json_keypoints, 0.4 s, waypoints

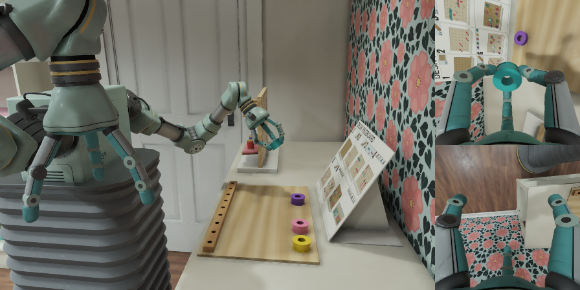R 304 -410 351, 0 0 -100, 57 82 0, 142, tips 0 -82 147, 71 41 147, -71 41 147. L 534 401 202, 60 -24 -76, -73 -55 -41, 43, tips 0 29 146, 26 -15 146, -26 -15 145. Base. Camera 565 -808 530, -19 95 -26, 98 19 -5
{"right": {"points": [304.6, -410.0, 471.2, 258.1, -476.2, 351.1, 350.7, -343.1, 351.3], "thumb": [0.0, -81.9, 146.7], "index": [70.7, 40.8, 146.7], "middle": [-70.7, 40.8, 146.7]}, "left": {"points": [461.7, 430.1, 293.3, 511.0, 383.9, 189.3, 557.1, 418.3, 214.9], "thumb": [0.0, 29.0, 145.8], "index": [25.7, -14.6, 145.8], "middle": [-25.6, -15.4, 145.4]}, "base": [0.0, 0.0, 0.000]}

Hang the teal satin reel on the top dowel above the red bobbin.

{"right": {"points": [304.4, -409.7, 471.2, 257.9, -475.9, 351.1, 350.5, -342.8, 351.3], "thumb": [0.0, -81.8, 146.7], "index": [70.7, 40.8, 146.8]}, "left": {"points": [321.3, 557.8, 305.5, 420.0, 518.6, 244.7, 439.5, 550.6, 274.8], "thumb": [0.0, 17.9, 142.2], "index": [11.0, -6.5, 140.1], "middle": [-11.0, -8.0, 139.6]}, "base": [0.0, -0.1, 0.000]}
